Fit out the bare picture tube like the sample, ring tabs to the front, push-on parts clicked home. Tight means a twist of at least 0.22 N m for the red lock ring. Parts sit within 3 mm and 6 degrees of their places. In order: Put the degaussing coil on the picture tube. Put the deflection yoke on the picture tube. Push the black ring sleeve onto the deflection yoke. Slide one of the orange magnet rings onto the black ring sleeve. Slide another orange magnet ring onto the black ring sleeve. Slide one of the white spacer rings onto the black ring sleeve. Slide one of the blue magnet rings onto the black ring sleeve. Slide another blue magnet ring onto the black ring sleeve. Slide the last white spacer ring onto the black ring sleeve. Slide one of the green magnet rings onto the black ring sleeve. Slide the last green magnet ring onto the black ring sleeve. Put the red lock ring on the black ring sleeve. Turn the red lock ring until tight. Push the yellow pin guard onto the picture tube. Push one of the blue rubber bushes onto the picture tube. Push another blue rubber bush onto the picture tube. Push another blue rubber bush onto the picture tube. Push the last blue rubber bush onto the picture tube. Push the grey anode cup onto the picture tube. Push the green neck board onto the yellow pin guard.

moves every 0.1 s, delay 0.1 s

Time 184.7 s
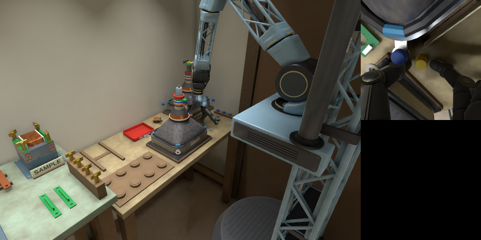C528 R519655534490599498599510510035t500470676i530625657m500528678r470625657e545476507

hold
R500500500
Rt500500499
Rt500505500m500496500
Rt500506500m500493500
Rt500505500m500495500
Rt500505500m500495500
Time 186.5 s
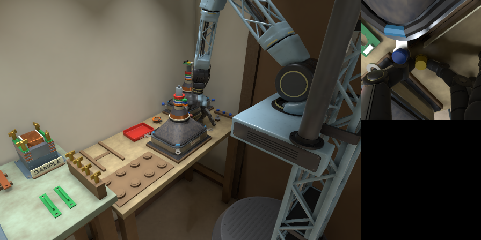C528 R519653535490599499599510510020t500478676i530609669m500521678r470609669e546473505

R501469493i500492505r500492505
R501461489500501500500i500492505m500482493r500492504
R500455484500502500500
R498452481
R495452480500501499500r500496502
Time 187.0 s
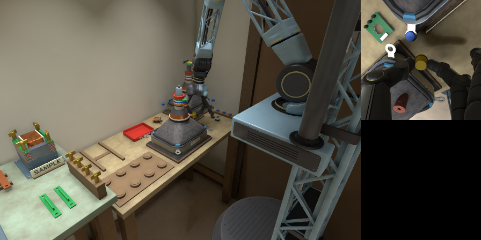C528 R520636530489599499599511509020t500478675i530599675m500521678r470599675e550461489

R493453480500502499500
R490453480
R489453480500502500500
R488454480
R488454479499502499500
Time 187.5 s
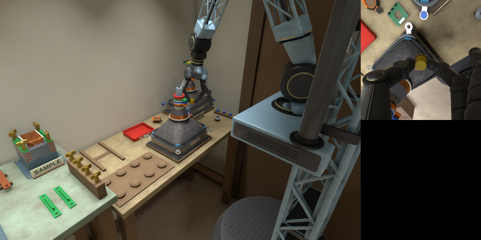C528 R515610519489599500599511505020t500478675i530598675m500521678r470595677e562447463

R487455479499502499500
R487455478
R486456476500502500500
R485458474500502500500
R483461472500502500500
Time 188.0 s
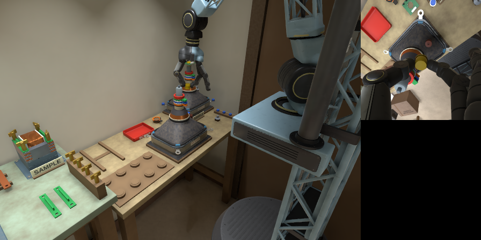C528 R508583506489599500599511501020t500478675i530598675m500521678r470595677e585439448

R482469472
R482480473499501499500
R486495479
R492509489
R498513496
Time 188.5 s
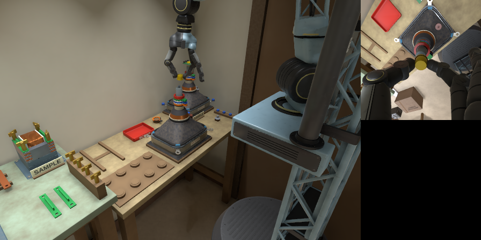C528 R499572492490600500600510499020t500478675i530598675m500520678r470595677e589438446

R499507499500500501500
R500501500
hold
hold
R500504501t500517493i500502499m500472487r500503498
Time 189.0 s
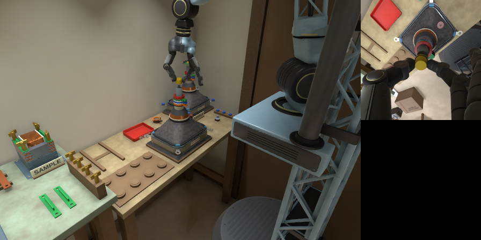C528 R499575492490599500599510499020t500478675i530598675m500521678r470595677e588439446

R500507501t500527488m500459477
R500509500t500527487i500501499m500457476r500501499
R501510500t500527487
R501509500t500525489i500499500m500460479r500498501
R500508500t500519492i500495502m500467484r500495502
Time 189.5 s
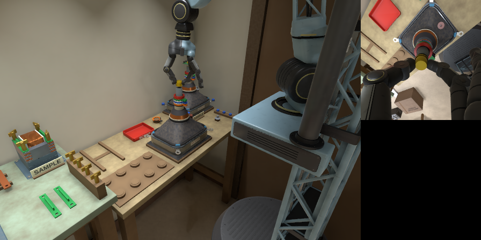C528 R499579492490599500599510499018t500479675i530599675m500520677r470596675e585439446

R500509500t500513495i500493503m500475489r500493503
R501512500t500512496m500477491r500496502
R500516500t500516494m500473488r500500501
R500518500t500520492i500499500m500470487r500502499
R499516500t500524490i500501499m500467485r500502499
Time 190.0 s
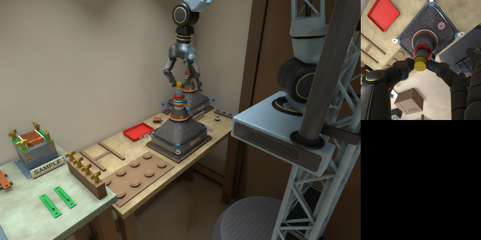C528 R499582492489599500599511499018t500477675i530593677m500518675r470591678e583439446

R499511500t500526489m500464484r500502499
R499505500t500529487i500502499m500462482
R499499500
R499496501
R499494501i500501500
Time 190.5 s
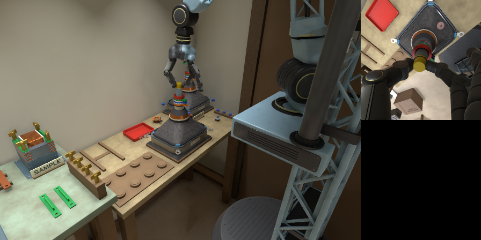C528 R499582492491600500600509499015t500477675i530594676m500515674r470594677e583440446

R499494501
Rt500529486m500463479
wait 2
R500496501t500515494m500480491
R500498501t500501500m500499500
Rt500499500m500501500
hold
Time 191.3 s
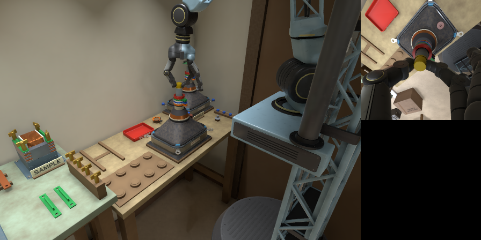C528 R499581492491600500600509499016t500477676i530595676m500516675r470594677e583440446

Rt500499500m500501500
R500500500t500499499
Rt500496499i500502499m500503499r500502499
Rt500494499i500515492m500507500r500516492
Ri500517491m500509501r500517491
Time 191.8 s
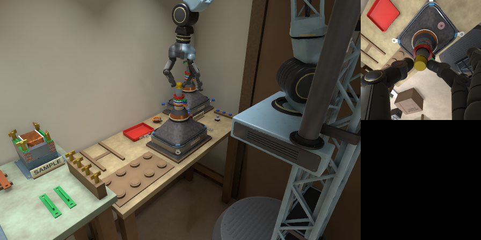C528 R499581492490599500599510499025t500473675i530596676m500522676r470595676e583439446

Rt500497500i500520488m500507502r500516490
Rt500499501i500514490m500503502r500512491
Rt500491504i500509493m500509504r500512491
Rt500471507i500506495m500528506r500510492
Rt500452504i500505495m500546503r500507494
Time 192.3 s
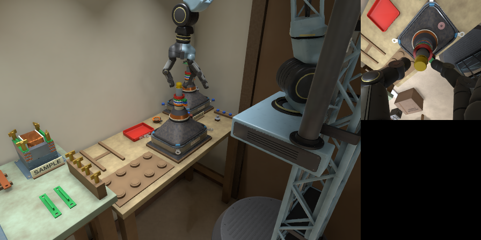C528 R499581492490599500599510499044t500465677i530619662m500533680r470619662e583439446

Rt500448498i500505496m500550498r500504496
Rt500461494m500537494
Rt500478494
Rt500489496
hold
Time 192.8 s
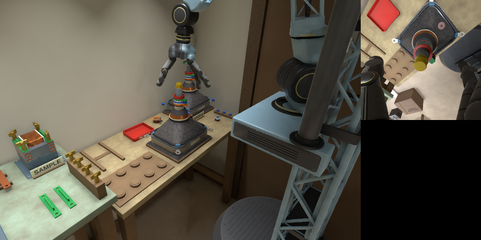C528 R499581492490599500599510499152t500409677i530625657m500589678r470624657e583439446

R501499501t500500499m500499500
R503493506500498500500t500505499m500495500
R506488513500495500500t500508500m500491500
R512491521500490500500t500509500m500490500
R518499528499487500500t500510500m500490500
